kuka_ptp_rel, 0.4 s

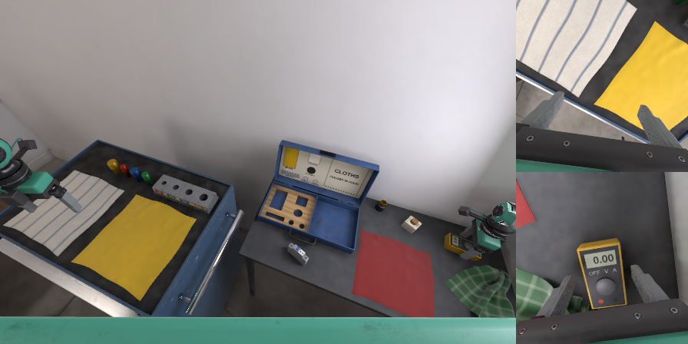R joints 34 63 -61 42 92 -58 -87, 457 -763 36, -1 0 -100, 86 -50 -1, 84. L joints -12 86 4 110 84 -84 20, 440 543 322, 0 0 -100, 0 -100 0, 110. Torso joints 840. Base. Head 0 49. Camera 132 0 828, 65 0 -76, 0 -100 0

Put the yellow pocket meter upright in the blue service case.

R: PTP_REL {A1 -0.04, A2 -1.06, A3 0.18, A4 -1.66, A5 0.02, A6 0.29, A7 -0.89}
L: PTP_REL {A1 0.26, A2 0.16, A3 -0.36, A4 0.01, A5 0.10, A6 0.15, A7 0.05}
